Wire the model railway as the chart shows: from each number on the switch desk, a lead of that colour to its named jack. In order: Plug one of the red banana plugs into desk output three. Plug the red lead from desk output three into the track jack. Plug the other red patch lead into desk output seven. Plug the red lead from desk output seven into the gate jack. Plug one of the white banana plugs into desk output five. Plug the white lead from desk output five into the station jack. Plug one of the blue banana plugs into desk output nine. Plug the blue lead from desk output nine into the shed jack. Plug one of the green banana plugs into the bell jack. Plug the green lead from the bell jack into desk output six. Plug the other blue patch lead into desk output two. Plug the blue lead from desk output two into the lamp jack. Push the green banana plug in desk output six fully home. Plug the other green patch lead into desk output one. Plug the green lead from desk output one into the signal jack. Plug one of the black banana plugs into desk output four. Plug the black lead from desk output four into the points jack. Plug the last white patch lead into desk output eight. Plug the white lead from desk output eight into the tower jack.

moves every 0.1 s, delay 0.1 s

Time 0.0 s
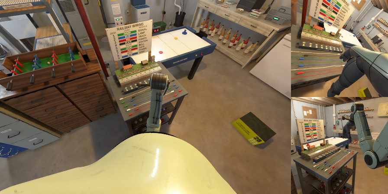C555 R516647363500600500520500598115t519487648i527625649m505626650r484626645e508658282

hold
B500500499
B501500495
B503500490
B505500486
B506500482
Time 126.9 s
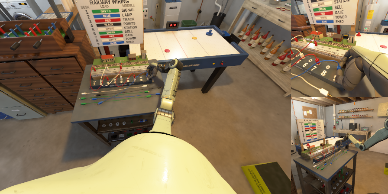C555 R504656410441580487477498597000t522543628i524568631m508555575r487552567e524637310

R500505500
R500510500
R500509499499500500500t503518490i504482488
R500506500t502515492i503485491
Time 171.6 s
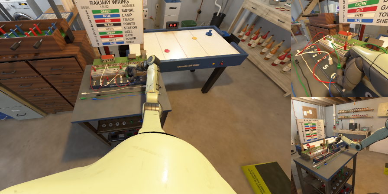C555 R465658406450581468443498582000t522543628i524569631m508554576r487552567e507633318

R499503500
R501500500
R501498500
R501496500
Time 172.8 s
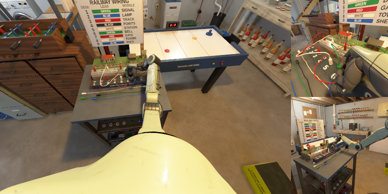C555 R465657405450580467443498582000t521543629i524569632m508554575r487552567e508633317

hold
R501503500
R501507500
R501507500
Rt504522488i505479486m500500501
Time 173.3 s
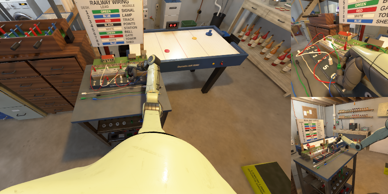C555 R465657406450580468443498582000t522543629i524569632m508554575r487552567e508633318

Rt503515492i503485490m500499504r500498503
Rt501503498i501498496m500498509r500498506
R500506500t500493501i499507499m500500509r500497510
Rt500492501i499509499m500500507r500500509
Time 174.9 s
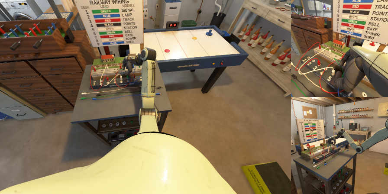C555 R460635400452587487466496594011t522535629i523578630m508552589r486549581e503639312

R463488467502509497500
R461494466502510496500
R461500466502510496500
R462505467502509496500
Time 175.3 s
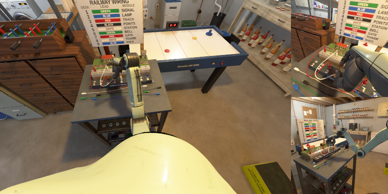C555 R444631386456590498481493598011t522535628i523578630m508552589r487548580e492646304

R463510467502509496500
R463514468503510497500
R465519469503510497500
R467525471502510496500
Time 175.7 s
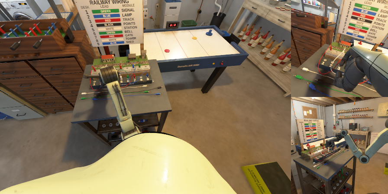C555 R428636373461592508496489599011t522535628i523578630m508552589r487548580e481652290

R471531475502510496500
R475536478503509496500
R483538485503509496500
R490536491503510497500
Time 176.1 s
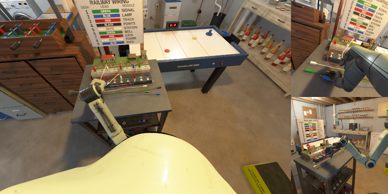C555 R417648363468593516509486599011t522535628i523578630m508552589r487548580e477658274

R495523496502506498500
hold
hold
hold
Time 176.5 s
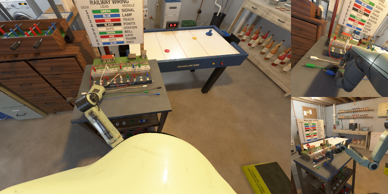C555 R414658361473594522517482597011t522535628i523578630m508552589r487548580e478660268

hold
R501500500
hold
hold
hold
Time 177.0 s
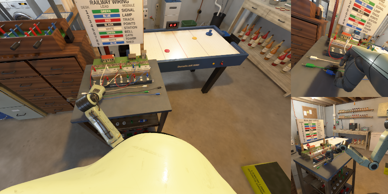C555 R414658361473594522517483597011t522535628i523578630m508552589r487548580e478660268

R497493498494499498500t500496500i499504500
R493487495489498495500t500492501i499507500
R488483493487498494500t500490501i499510500
R485484491487498494500t499490503i498510503
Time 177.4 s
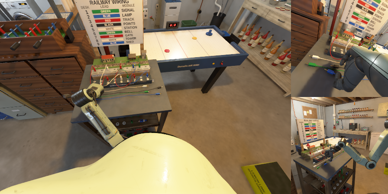C555 R412655359477597511515492599019t522530629i523583630m508552589r487548580e473658272

R485488491487497494500t497490508i497510508
R488495492487497494500t496490513i498510513
R494498496492498496500t499490514i499506514
Rt502492511i499507511
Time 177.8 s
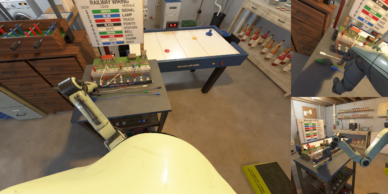C555 R407651355485599492511510599040t519516641i520597642m508552589r487548580e462650282

Ri500504505
Rt502498502
R498500500
R488503499
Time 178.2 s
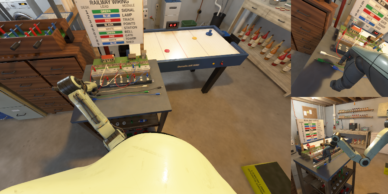C555 R407651355485599491511510599049t521510649i519602650m508552589r487548580e461649283

R477505497t498500500
R469511495t498500500
R468516495
R478518497
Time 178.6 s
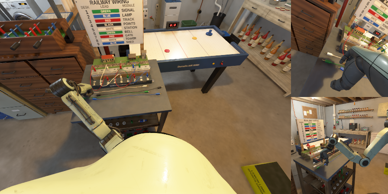C555 R396654353486599491511511599049t520510649i520603650m508552589r487548580e457647283

R491516499
R509510501
R523504503500500501500
R528502504
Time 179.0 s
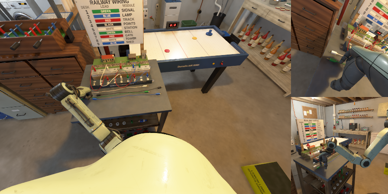C555 R395660353486599491511510599049t520510649i520603650m508552589r487548580e458648280

R527502503
R520501503
R513500501
R505500494
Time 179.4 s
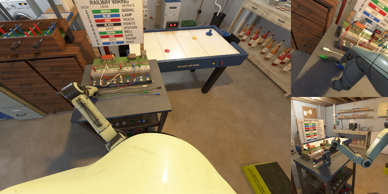C555 R405661354485598491511511599049t520510649i520603650m508552589r487548580e464652280

R500500488
R499500485
R499500484
R498500485
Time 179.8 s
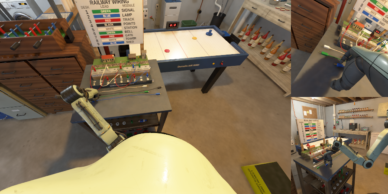C555 R406661349485598491511510599049t520510649i520603650m508552589r487548580e465653277

R498498486
R499492492
R501487500500500501500t500501499i500498498
R503488503502502504500t500505494i500494493
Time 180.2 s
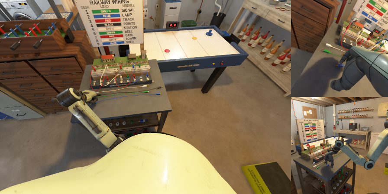C555 R405659344485598491511510599049t520510649i520603650m508552589r487548580e465654275

R506493503503503507500t501509486i501492487
R510497504504504509500t502511482i502491484
R513501506504504509500t502508486i502492488
R515503507504504509500t501508493i501492494
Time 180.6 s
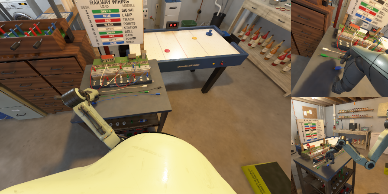C555 R408656347474596498515507599031t522522632i521590633m508552589r487548580e468656274

R515504507504504510500t500509498i501491499
R513505506505504510500t500509500
R511504505505504509500t500505500i500495500
R509503504504505509500t501500500i500496500
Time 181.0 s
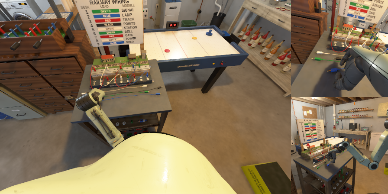C555 R413657350460591506520503598016t522532629i523581631m508552589r487548580e478660268

R507503503504504509500t500499500
R504503501503502505500t500501500i500498500
Rt500504500
Rt500502499i500497499m500500499r500500499
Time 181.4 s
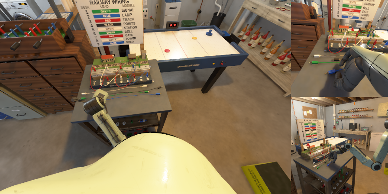C555 R416658351452587512524500597014t522532629i523578631m508552589r487548580e484663263

Rt500501500i500499500m499500500r499500500
R499500500500499500500i500499500
R496502502500494500500t500501500i500501500m500500501
R491506505500488500500t500501500
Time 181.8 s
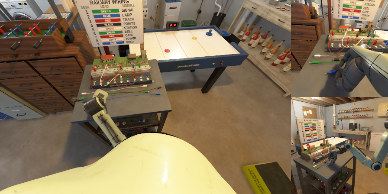C555 R415658351452587511522500597010t522535629i524576630m507552589r486548580e484663262

R488510506500485500500
R488513506500485501500
R491514505500485501500r501500500
R495513504500485500500
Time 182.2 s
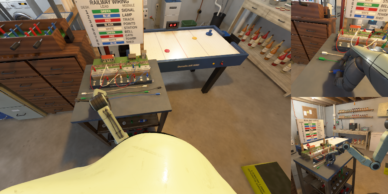C555 R411662353450587501503500600010t522535629i524577630m508552590r486548580e485663265

R497511502500485500500
R498509501500485501500
R499507501500488501500
R500505501500492500500
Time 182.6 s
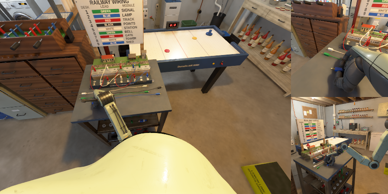C555 R409668354451587489477500597010t522536629i524577630m508552590r487548580e486662267

R500503500500496500500
hold
hold
Rt499501500i500499500
Rt499504500i500495500
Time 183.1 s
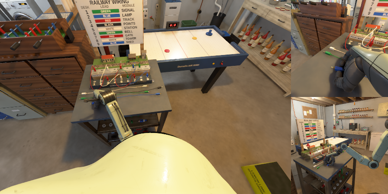C555 R409668354452587486472500596010t523536628i524577630m508552590r487548580e487662269

hold
Ri501495500
Ri501495500
Rt500502500i501495500
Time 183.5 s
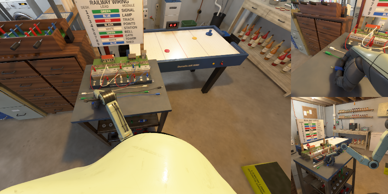C555 R409668354452587486472500596004t523539628i524571630m508552590r487548580e487662269

Ri500495500
Rt500499500i500499500
Rt500506497i501494496m500500498r500500498
Rt502514493i503487492m500499496r500500496
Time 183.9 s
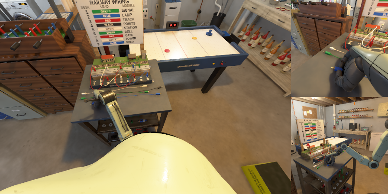C555 R409668354452587486472500596002t523540628i525568631m508552590r487548580e487662269

R500500500501500499500t502517492i503485491
R500496500504500493500t501512495i501489493m500500496r500500496
R499491500507499486500t500509497i500491496m500500496r500500497
R498485500508499484500i502490495m500500496r500500497
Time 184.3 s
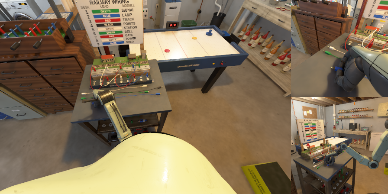C555 R409668354459590489472498596000t522541628i525567630m508552584r487548575e486662269

R499480502508500484500t502512495i503488493m500500496r500500497
R499473505508499483500t502514494i502486492m500500496r500501497
R499467507508499483500t502516492i502484490m500500496r500501497
R498465511508499483500t502517491i500483489m500501497r500501497
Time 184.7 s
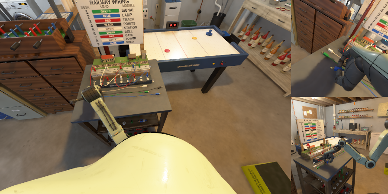C555 R410658356483598501470494595000t523542628i529567631m508552579r487549571e477658274

R498465514508499483500t503519489i501481487r499501498
R498466517508499483500m500502498r499501498
R498468521508499483500r500502499
R498471524508500483500
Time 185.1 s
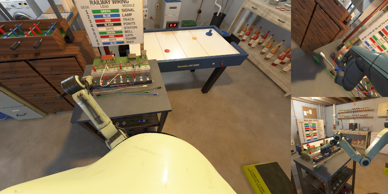C555 R410643363508599513467490594000t522542628i525567631m508554576r486550568e464650283

R498474526508500483500
R498479530509499483500
R498484533509499484500
R498492534509499484500
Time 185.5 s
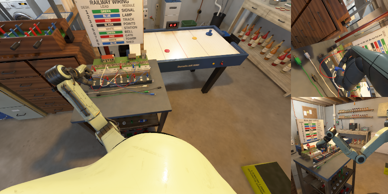C555 R411632377533591525463488592000t522542628i525567631m508554576r487552568e453640290

R498500535509498484500
R498511533509498484500
R498520530510499484500
R499528523510499484500
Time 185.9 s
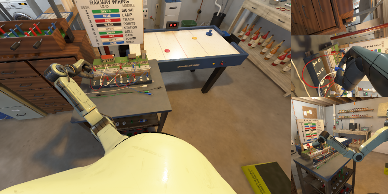C555 R411633392554576536459487590000t522542628i525567631m508554576r487552568e449634294

R500533517509498484500
R502533510509498484500
R505528505508498485500
R517517504505499491500
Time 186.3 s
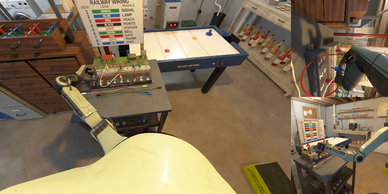C555 R412645399571555545454487588000t522542628i525567631m508554576r487552568e449636292

R526508504t503519490i504481488
R512502501501499500500t502515493i503484491m500500499r499501499
R492499498t501511495i502488493m500501498r499501498
R487499498t501510496i502489494m500500499r500500499
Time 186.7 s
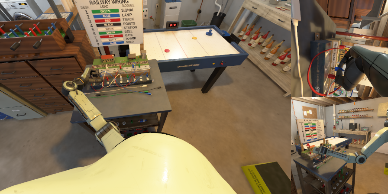C555 R417647400573549547453486587000t522542628i524567631m508554575r486552567e452641289

hold
Rm500500501
Rm500500501r500500501
hold
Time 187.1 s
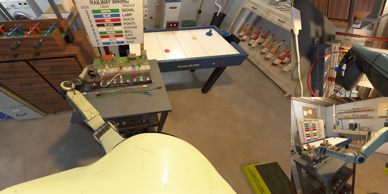C555 R415647400573549547453486587000t521542629i524567632m508554575r486552566e451639290

hold
R499500500
hold
R500500500
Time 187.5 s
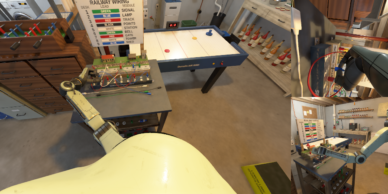C555 R415647400573549548453486587000t521542629i524567632m508554575r486552567e451639290

hold
hold
hold
R500502499
R500504499
